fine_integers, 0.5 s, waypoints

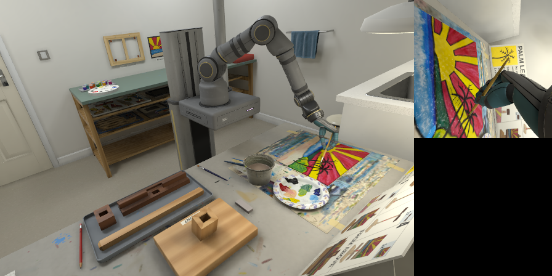R 504 198 58, 21 -42 -88, 89 45 0, 0, tips 13 35 105, 17 44 105, 3 46 106. Base. Camera 895 -626 551, -74 50 -45, 59 80 -10
50438,19776,5785,14164,23054,-3527,0,1325,3495,10469,1723,4450,10462,333,4605,10575,0,0,0

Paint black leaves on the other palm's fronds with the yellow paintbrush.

48857,18329,6229,14388,22921,-3576,0,1184,4038,10281,1704,4217,10379,402,4152,10320,8,-16,-6
